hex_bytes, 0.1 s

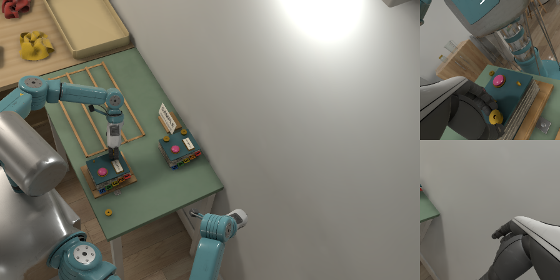R 227 1332 581, 0 100 1, 77 0 64, 72, tips 15 -12 123, 16 106 124, 6 44 74. L -181 1575 992, -1 100 1, -18 -1 98, 25, tips 15 -27 124, 24 -67 126, 7 -66 125. Base. Camera 1665, 10 82 56, 99 -12 0

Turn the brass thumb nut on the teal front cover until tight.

8008008008008008004178008008008008008008008008008038037FA805807574BBE800800800800800800800800800800800800
